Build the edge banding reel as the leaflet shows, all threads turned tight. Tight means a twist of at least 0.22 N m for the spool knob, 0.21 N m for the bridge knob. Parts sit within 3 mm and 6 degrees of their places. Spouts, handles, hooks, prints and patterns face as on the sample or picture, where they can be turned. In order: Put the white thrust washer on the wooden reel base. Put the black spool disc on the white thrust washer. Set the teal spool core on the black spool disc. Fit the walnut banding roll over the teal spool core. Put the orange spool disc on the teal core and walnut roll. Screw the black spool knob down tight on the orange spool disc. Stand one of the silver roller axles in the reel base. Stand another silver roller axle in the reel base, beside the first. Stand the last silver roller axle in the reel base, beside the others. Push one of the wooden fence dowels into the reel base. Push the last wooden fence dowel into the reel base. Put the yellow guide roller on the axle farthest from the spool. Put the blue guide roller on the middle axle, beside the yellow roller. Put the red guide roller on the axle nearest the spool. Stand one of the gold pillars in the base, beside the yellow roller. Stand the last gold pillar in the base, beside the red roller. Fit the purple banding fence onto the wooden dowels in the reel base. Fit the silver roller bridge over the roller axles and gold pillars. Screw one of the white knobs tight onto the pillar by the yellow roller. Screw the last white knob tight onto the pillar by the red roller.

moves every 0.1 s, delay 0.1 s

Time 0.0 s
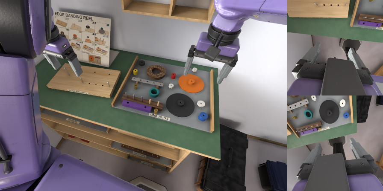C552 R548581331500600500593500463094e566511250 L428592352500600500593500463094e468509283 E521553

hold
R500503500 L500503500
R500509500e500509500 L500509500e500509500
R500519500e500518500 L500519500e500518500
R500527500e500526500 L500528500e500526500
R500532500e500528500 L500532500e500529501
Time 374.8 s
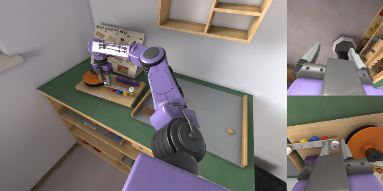C544 R445630413500600500403500526038e510565361 L385614206500600500540500592094e452510200 E433544

R500500499500426500500e504508501
R500500499500434500500
R500500500500473500500
R500500501500517501487
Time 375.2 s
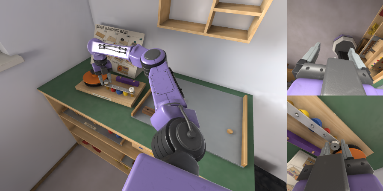C544 R445630413500600500416500446038e511567361 L385614206500600500540500592094e453510200 E433544

R500500501500552501500
R500499500500567500500
R500499500500572500500e499495499
R501499500500573500500
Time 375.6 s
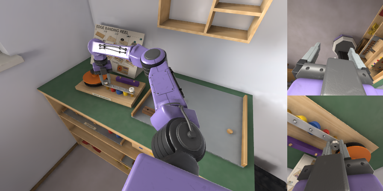C544 R445630413500600500402500478029e511566361 L385614206500600500540500592094e452510200 E433544

R501499500501574500495
R501499500500574500500
R501499500500574500500
R501499500500574500500e499495499
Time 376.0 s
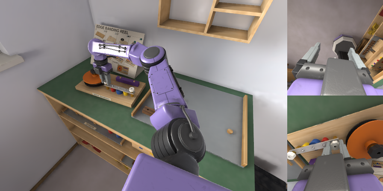C544 R446630413500600500418500558029e511564360 L385614206500600500540500592094e453510200 E433544

R501499500500574500500
R501499500500574500500
R501500500500574500500
R501500499500574500500
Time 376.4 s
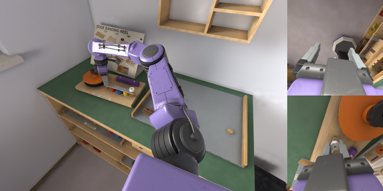C544 R446630413500600500488500599029e510562360 L385614206500600500540500592094e453510200 E433544

R501500499500574500500e498492498
R501500499500574500500
R501500499500574500500
R501500499500574500500e495491497
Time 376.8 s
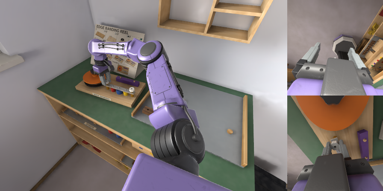C544 R446630413500600500566500575029e509559359 L385614206500600500540500592094e453510200 E433544

R501500499500574500500
R501500499500574500500
R501500499500574500500e493491496
R501500499500574500500
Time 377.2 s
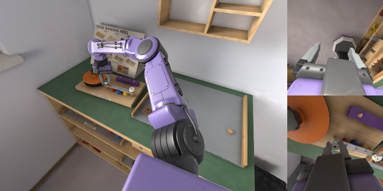C544 R446630412500600500600500501029e507556358 L385614206500600500540500592094e453510200 E433544

R501500499500574500500
R500500499500570500500e491491495
R501500499500551500500
hold
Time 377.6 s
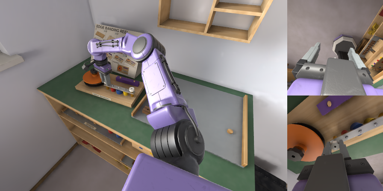C544 R445630412500600500569500427029e504552356 L385614206500600500540500592094e453510199 E433544

R501499499500511500500
hold
hold
hold
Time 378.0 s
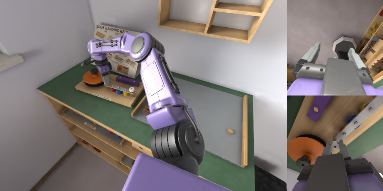C544 R446630412500600500548500413029e504552356 L385614206500600500540500592094e453510199 E433544

R501500498500476500510
R501500498500453500509
R501499499500435500500
R501500500500429500500e509512507
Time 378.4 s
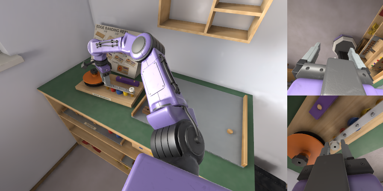C544 R446630412500600500565500424038e504552356 L385614206500600500540500592094e453510200 E433544

R501500501500427499500
R501500501500426500500
R501500500500426500500
R501500500500426500500e507512505
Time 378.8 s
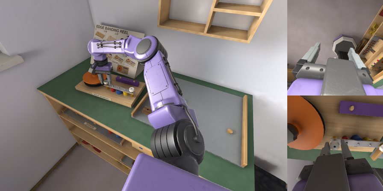C544 R446630412500600500600500495038e507556358 L385614206500600500540500592094e452510199 E433544

R500500500500426499500
R500500501500426499500
R500500501500426500500
R500500501500427500500
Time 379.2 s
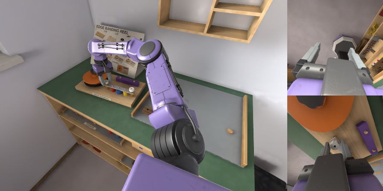C544 R446630412500600500570500571038e509559359 L385614206500600500540500592094e452510200 E433544

R500500500500427500500e504510503
R500499500500426500500
R500500500500426500500
R499500501500426500500
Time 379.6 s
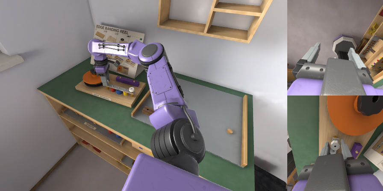C544 R446630413500600500494500600038e510562360 L385614206500600500540500592094e452510200 E433544

R499500500500426500500
R499499500500426500500e502509502
R499500500500426500500
R500500500500426500500
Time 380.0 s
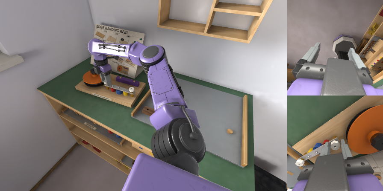C544 R446630413500600500422500562038e510564360 L385614206500600500540500592094e453510200 E433544

R499500500500426500500
R500500499500426500500
R499500499500427500500
R500500499500434500500
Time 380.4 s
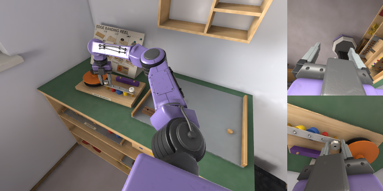C544 R445630413500600500401500483038e511566361 L385614206500600500540500592094e452510200 E433544

R500500500500473500500e502504500
R500499500500517500487
R500500500500552500500
R500500500500567500500
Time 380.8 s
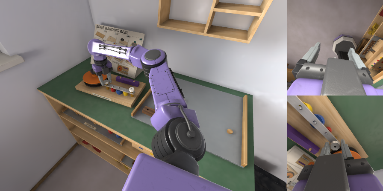C544 R445630413500600500417500445029e511567361 L385614206500600500540500592094e452510200 E433544

R500500500500572500500
R500500500501574500495e500496499
R501500500501574500500
R501500500501574500500
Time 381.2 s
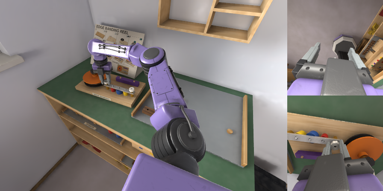C544 R445630413500600500402500519029e510565361 L385614206500600500540500592094e452510200 E433544

R501500500500574500500
R501500500500574500500
R501500500500574500500e500494498
R501500500500574500500
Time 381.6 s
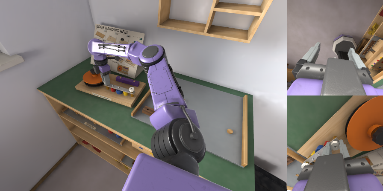C544 R446630413500600500449500586029e510563360 L385614206500600500540500592094e453510200 E433544

R501500500500574500500
R501500499500574500500
R501500499500574500500e500492497
R501500499500574500500
